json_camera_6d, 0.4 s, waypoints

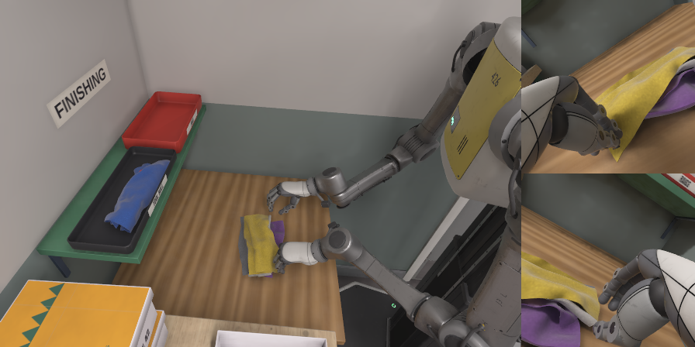R 60 132 1093, -42 71 56, -89 -42 -14, 22, tips 15 32 134, 25 70 135, 7 70 135, -11 71 131. L 74 290 959, -24 66 72, 97 24 11, 0, tips 18 -48 135, 26 -56 136, 6 -53 135, -11 -51 132. Base. Camera 885, 4 -75 -66
{"right": {"position": [0.060, 0.132, 1.093], "rotation": [-0.138, 0.556, -0.820, -0.895, -0.425, -0.138], "gripper": 0.022, "thumb": [0.015, 0.032, 0.134], "index": [0.025, 0.070, 0.135], "middle": [0.007, 0.070, 0.135], "ring": [-0.011, 0.071, 0.131]}, "left": {"position": [0.074, 0.290, 0.959], "rotation": [0.100, -0.717, 0.690, 0.966, 0.237, 0.106], "gripper": 0.000, "thumb": [0.018, -0.048, 0.135], "index": [0.026, -0.056, 0.136], "middle": [0.006, -0.053, 0.135], "ring": [-0.011, -0.051, 0.132]}, "base": [0.000, 0.000, 0.000]}

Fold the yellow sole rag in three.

{"right": {"position": [0.060, 0.132, 1.093], "rotation": [-0.138, 0.556, -0.820, -0.895, -0.425, -0.138], "gripper": 0.023, "thumb": [0.016, 0.031, 0.134], "index": [0.025, 0.070, 0.135], "middle": [0.007, 0.070, 0.136], "ring": [-0.011, 0.070, 0.131]}, "left": {"position": [0.079, 0.277, 0.948], "rotation": [0.108, -0.720, 0.686, 0.937, 0.305, 0.173], "gripper": 0.000, "thumb": [0.018, -0.046, 0.135], "index": [0.025, -0.055, 0.135], "middle": [0.007, -0.055, 0.136], "ring": [-0.011, -0.055, 0.132]}, "base": [0.000, 0.000, 0.000]}
